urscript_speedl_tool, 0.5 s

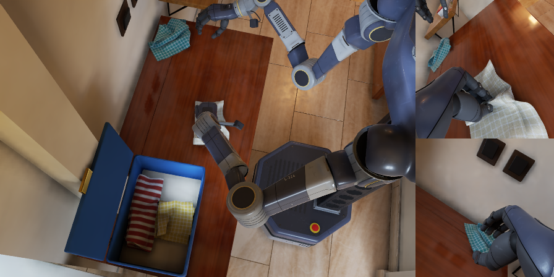R 20 1107 864, -43 88 -18, -90 -43 5, 40, tips 15 19 124, 21 74 125, 4 75 125, -12 75 122, -28 77 109. L 34 1217 555, 0 100 0, -2 0 -100, 0, tips 14 -37 125, 21 -52 126, 4 -52 125, -13 -47 122, -28 -49 109. Base. Camera 1233, 2 93 37, 100 -2 0

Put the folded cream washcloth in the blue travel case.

speedl(in_tool([0.000, 0.000, 0.000, 0.00, 0.00, 0.00]), a=5) # right
rq_move(149) # right
set_thumb([0.000, 0.000, 0.000]) # right
set_index([0.000, 0.000, 0.000]) # right
set_middle([0.000, 0.000, 0.000]) # right
set_ring([0.000, 0.000, 0.000]) # right
set_little([0.000, 0.000, 0.000]) # right
speedl(in_tool([-0.001, 0.000, -0.016, 0.00, 0.00, 0.00]), a=5) # left
rq_move(255) # left
set_thumb([0.000, 0.000, 0.000]) # left
set_index([0.000, 0.000, 0.000]) # left
set_middle([0.000, 0.000, 0.000]) # left
set_ring([0.000, 0.000, 0.000]) # left
set_little([0.000, 0.000, 0.000]) # left
set_base([0.000, 0.000, 0.000])
